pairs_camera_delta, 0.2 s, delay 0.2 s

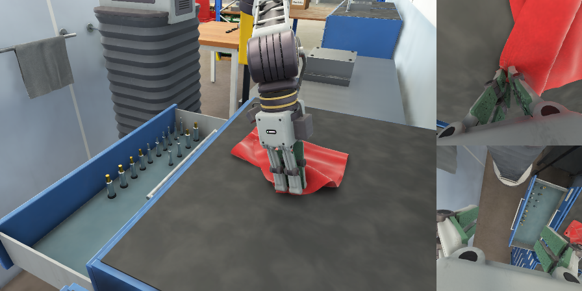R -387 -531 736, -1 85 53, 91 23 -35, 112. L 136 67 555, 21 91 36, 59 -41 69, 8. Camera 565, 1 -85 -52

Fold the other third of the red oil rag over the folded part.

R: position x=+0 y=+0 z=+0 rotation rx=-0.1 ry=+0.0 rz=+0.0 | L: position x=+5 y=+0 z=+6 rotation rx=+0.0 ry=+0.1 rz=-0.3 grip=-8
